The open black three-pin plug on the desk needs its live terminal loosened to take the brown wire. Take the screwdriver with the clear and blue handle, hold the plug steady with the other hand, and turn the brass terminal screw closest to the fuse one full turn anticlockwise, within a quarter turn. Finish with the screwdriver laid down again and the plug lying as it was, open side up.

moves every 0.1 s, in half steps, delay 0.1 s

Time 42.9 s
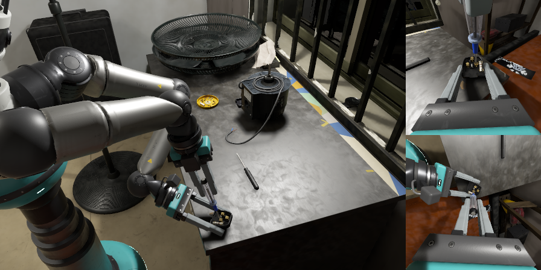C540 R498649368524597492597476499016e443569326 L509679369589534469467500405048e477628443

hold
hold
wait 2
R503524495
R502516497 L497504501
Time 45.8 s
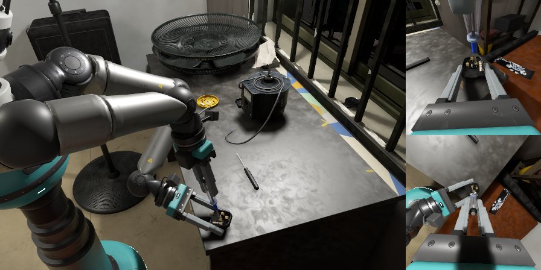C540 R499649369521597490572478434016e443568329 L508679369589534469467500406048e477628443

R501500498
R501502498
R501504498
R501506498
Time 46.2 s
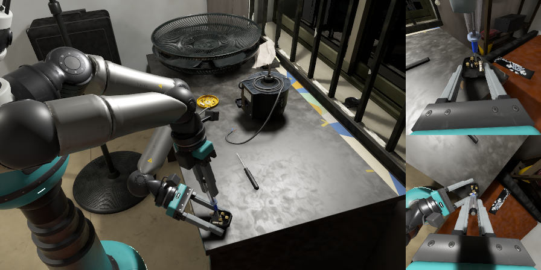C540 R499649369521597490572478434016e443568329 L508679369589534469467500406048e477628443

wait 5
R501510498
R501514498
R502520497e505516496
R502526497e507524492
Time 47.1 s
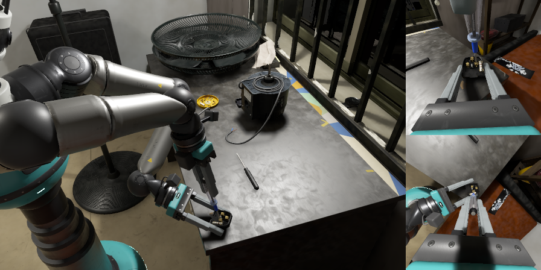C540 R499649369521597490573478435016e443568329 L508679369589534468466500406048e477628443

R503528495
R503530495
R503532495
hold
hold
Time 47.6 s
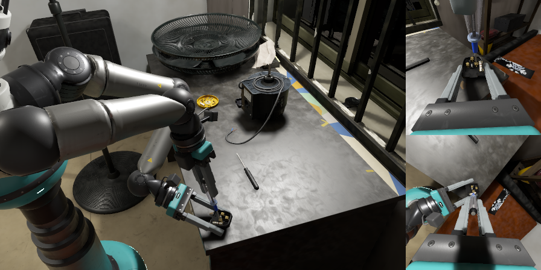C540 R499649368522597490573477435016e443569328 L508679369589534468466500406048e477628443

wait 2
R503532495499498502500
R503532495498494503500
R503532495498490503500
R503532495496488502500
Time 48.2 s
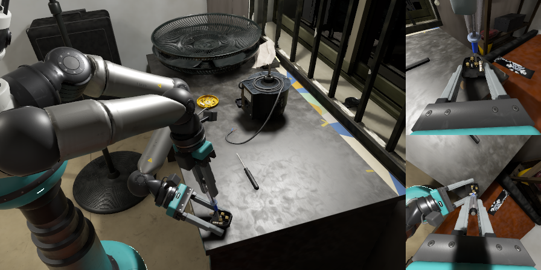C540 R499649368522597490575477438016e443570328 L508679369589534468466500406048e477628443

R502532497496488502500
R502532497495488504500
R503532495495486504500
R503532495495484504500
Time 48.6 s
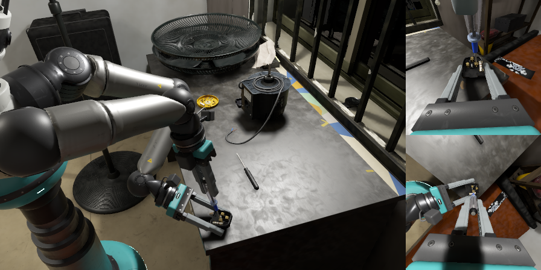C540 R499649369522597490580477444016e443570328 L508679369589534469467500406048e477628443

R501532494495484504500
R503532495495484504500
hold
hold
